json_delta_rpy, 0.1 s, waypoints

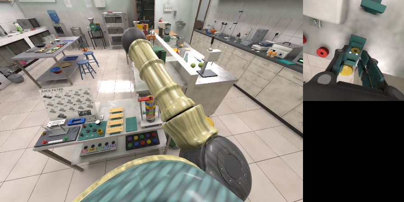R 549 -601 28, -10 -17 -98, 86 -50 -1, 37. Base. Head -41 44. Camera 113 -54 803, 55 -47 -69, -65 -76 0

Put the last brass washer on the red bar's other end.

{"arm": {"position": {"x": 0.7, "y": -0.3, "z": 0.7}, "rotation": {"roll": 0.1, "pitch": -0.1, "yaw": -0.2}, "grip": 0.18}, "head": {"pan": 0.2, "tilt": 0.0}}
